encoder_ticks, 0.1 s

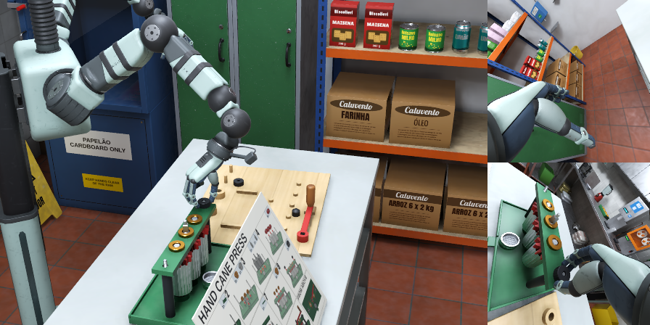R joints 133 15 -41 91 19 -68 115, 311 -539 164, -1 -1 -100, -100 -8 1, 26, tips 11 19 105, 20 58 105, 5 57 105, -9 36 47. L joints 151 54 44 119 60 0 -31, 490 275 246, 0 0 -100, -100 0 0, 81, tips 13 10 103, 18 -89 104, 3 -89 105, -11 -90 102. Torso joints 786. Base. Camera -88 -1901 1013, 31 83 -47, 93 -36 -3
3561,2224,1582,3085,2268,1275,3361,26,11,19,105,20,58,105,5,57,105,-9,36,47,3768,2660,2545,3400,2733,2046,1699,81,13,10,103,18,-89,104,3,-89,105,-11,-90,102,786,0,0,2048

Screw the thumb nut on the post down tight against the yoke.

3566,2211,1577,3103,2259,1301,3336,26,13,21,105,20,59,105,5,58,105,-9,36,47,3768,2661,2544,3399,2733,2046,1697,81,13,10,103,18,-89,104,3,-89,105,-11,-90,102,786,0,0,2048
